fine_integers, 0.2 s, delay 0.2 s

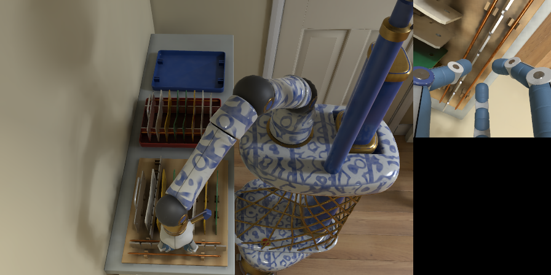R 406 411 95, 0 -9 -100, -1 100 -9, 29, tips 0 -23 146, 19 11 147, -20 11 147. Base. Camera 295 820 1143, 4 -60 -80, -100 -4 -2
40570,41087,9511,-85,31351,-1338,2897,0,-2273,14620,1948,1089,14676,-1954,1099,14677,0,0,0

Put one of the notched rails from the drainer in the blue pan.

40655,40510,5202,-85,31321,-1751,2992,0,-2266,14622,1985,1098,14688,-1990,1107,14689,-25,13,0
